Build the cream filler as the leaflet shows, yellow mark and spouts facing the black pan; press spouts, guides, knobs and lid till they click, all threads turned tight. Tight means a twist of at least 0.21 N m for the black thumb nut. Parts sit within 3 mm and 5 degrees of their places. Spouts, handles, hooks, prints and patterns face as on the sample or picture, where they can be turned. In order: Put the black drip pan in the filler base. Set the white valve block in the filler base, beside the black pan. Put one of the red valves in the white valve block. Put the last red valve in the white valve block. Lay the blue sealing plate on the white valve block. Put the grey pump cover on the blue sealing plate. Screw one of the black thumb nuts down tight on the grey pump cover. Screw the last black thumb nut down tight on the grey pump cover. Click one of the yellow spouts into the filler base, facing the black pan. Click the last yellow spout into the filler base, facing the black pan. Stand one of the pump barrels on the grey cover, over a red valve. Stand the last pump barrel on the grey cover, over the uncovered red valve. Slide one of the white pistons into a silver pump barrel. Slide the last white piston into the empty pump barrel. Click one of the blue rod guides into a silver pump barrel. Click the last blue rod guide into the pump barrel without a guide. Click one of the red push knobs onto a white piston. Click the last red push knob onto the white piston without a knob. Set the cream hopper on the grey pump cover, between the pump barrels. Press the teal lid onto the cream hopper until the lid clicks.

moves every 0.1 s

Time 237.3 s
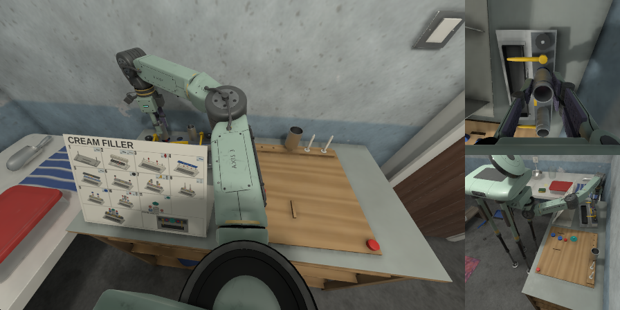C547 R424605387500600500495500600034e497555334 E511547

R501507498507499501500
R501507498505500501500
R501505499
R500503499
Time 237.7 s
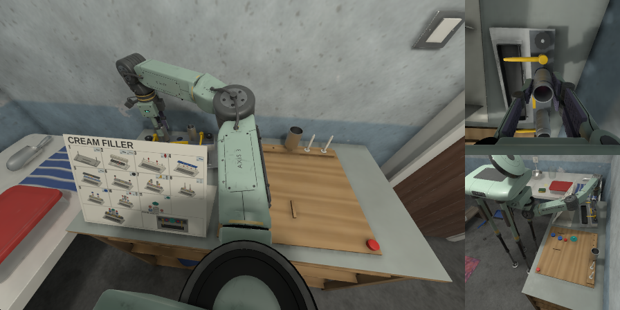C547 R425607387499600508494492600034e501554334 E511547

R500502498
R500501497
R500502497
R500502500497500500500
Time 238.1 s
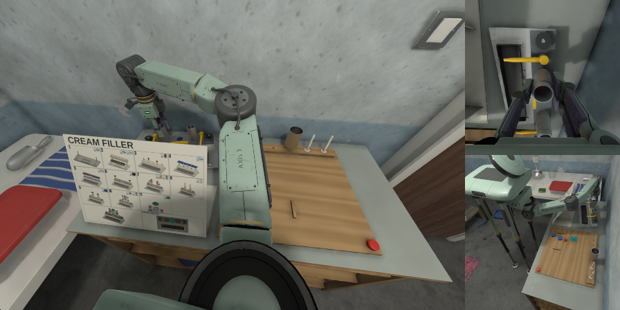C547 R425608386499600508494491599034e502554334 E511547

R500504502495500499500
R500504502496500499500
hold
R500502500499500500500
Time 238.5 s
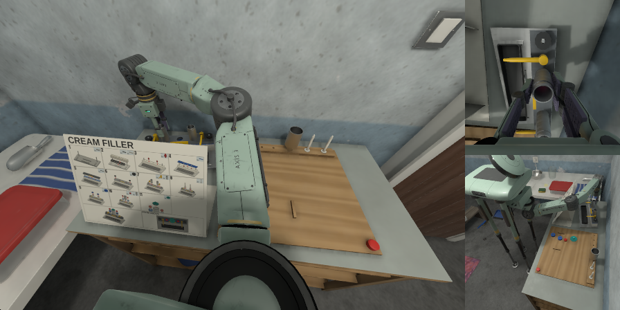C547 R424609387500600504494496600034e500556334 E511547

hold
hold
R500505500
R500508500498500500500
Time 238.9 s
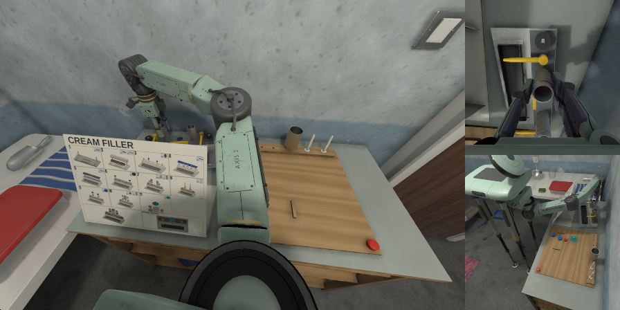C547 R424609387500600504494496600034e499556335 E511547

R500510501
R500512501498500499500
R500513501498500499500
R500513501497500499500
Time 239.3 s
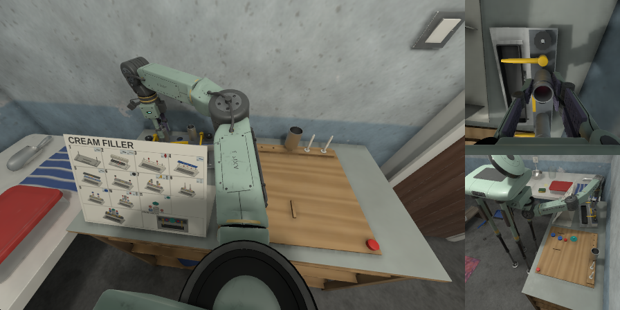C547 R424611388500600502494498600034e498558335 E511547

R500511501498500500500
R500509500
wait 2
R500507500
R500504500
R500502500
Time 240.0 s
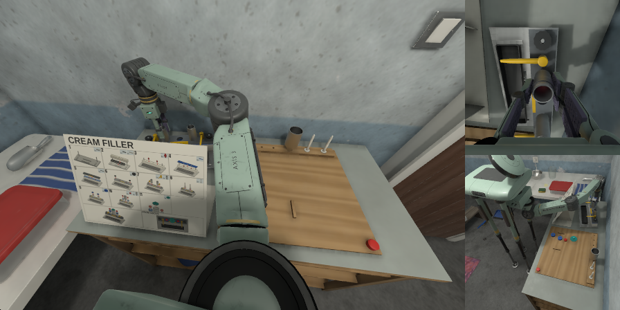C547 R424611388500600501494499600034e498558335 E511547

R500500500499500500510
hold
hold
R500500500
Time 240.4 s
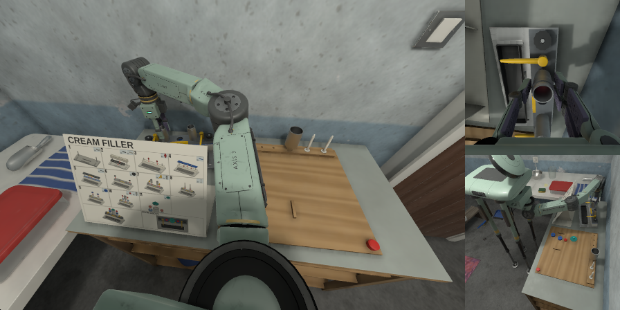C547 R424611387500600500494500600041e498558335 E511547

hold
hold
R500492500
R500481500
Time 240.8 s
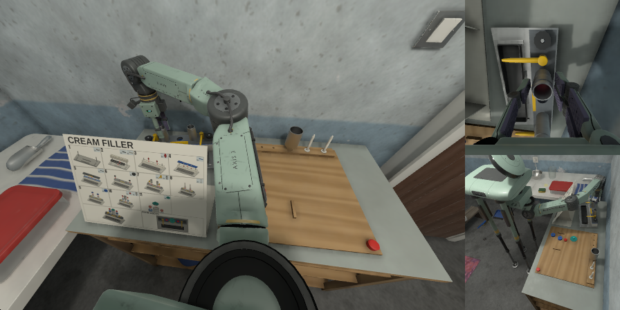C547 R425609387500600500494500600044e498557335 E511547

R500465500
R501454500
R505447500
R510447499
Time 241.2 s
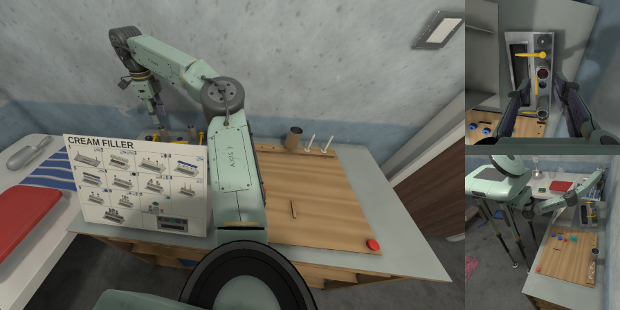C547 R425592388500600500494500600044e495549332 E511547

R518449499
R526454499
R535462499
R541472499500500499480
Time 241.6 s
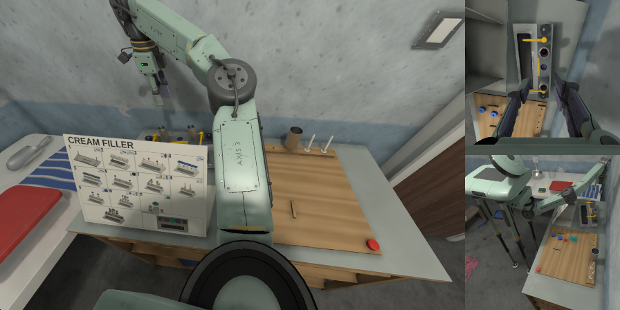C547 R439570387500600500494500600044e499540329 E511547

R539482499
R532491499499501500500
R529497499499507500500
R529500499500513500500
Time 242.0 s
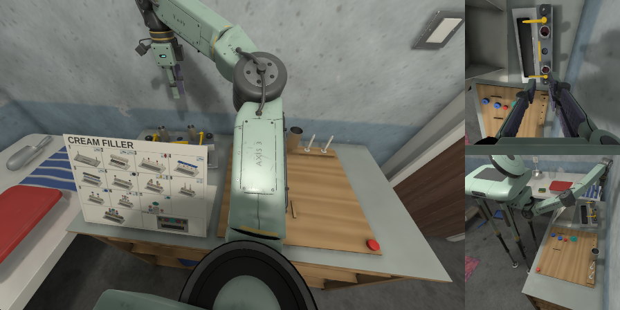C547 R452566386500600500498500600024e512537326 E511547

R530501499500515500500
R533502499500515500500
R534505498499513499500
R535506498499511500500
